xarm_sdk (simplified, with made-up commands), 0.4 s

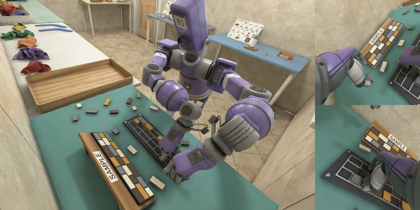R 585 168 18, -10 3 -99, 96 -28 -10, 15, tips 17 26 107, 17 68 108, 7 43 70, -10 41 62. L 698 251 139, 0 0 -100, -76 65 0, 16, tips 17 -25 107, 17 -68 108, 6 -44 74, -10 -41 66. Base. Camera 954 277 605, -67 -37 -64, -55 83 10
right.set_servo_cartesian([584.8, 168.2, 18.5, -174.1, 0.0, 73.8])
right.set_gripper_position(130)
right.move_thumb(17.3, 25.8, 106.8)
right.move_index(17.0, 68.3, 108.0)
right.move_middle(6.5, 42.7, 70.3)
right.move_ring(-10.2, 41.0, 61.8)
left.set_servo_cartesian([698.4, 250.6, 139.0, 179.9, -0.1, -130.4])
left.set_gripper_position(138)
left.move_thumb(17.4, -25.4, 107.0)
left.move_index(17.0, -68.3, 108.0)
left.move_middle(6.5, -43.7, 73.9)
left.move_ring(-10.1, -40.6, 65.7)
base.move(0.0, 0.0, 0.0)

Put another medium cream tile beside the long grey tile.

right.set_servo_cartesian([584.7, 168.3, 21.0, -174.1, 0.0, 73.8])
right.move_thumb(17.3, 25.9, 106.8)
right.move_index(16.8, 68.4, 107.9)
right.move_middle(6.5, 43.8, 74.0)
right.move_ring(-10.2, 40.3, 65.4)
left.move_index(16.6, -68.2, 107.8)
left.move_middle(6.5, -43.7, 74.0)
left.move_ring(-10.1, -40.6, 65.8)
base.move(-0.1, 0.0, 0.0)
